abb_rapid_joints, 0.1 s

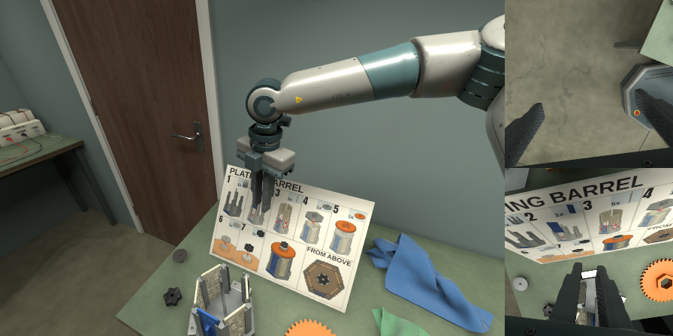R joints 120 23 -112 106 -65 74 -57, 548 -60 254, 1 2 -100, -75 -66 -2, 20. L joints 153 80 -120 111 -68 116 -147, 401 521 372, 0 0 -100, 0 -100 0, 128. Torso joints 678. Base. Camera 143 -5 624, 84 -7 -54, -8 -100 0
T_ROB_R: MoveAbsJ [120.4,22.6,-111.5,106.3,-65.5,73.7,-56.5], vmax, fine, tool0;
T_ROB_R: g_MoveTo 19.7;
T_ROB_L: MoveAbsJ [152.8,80.1,-120.4,111.0,-68.5,115.7,-146.9], vmax, fine, tool0;
T_ROB_L: g_MoveTo 128.0;
Set_torso [678.1];
Set_base [0.0,0.0,0.0];

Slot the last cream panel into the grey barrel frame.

T_ROB_R: MoveAbsJ [121.1,27.3,-111.2,100.7,-64.6,78.7,-69.6], vmax, fine, tool0;
T_ROB_L: MoveAbsJ [152.8,80.1,-120.3,110.9,-68.4,115.8,-146.9], vmax, fine, tool0;
Set_torso [677.0];
Set_base [-0.1,0.1,0.0];
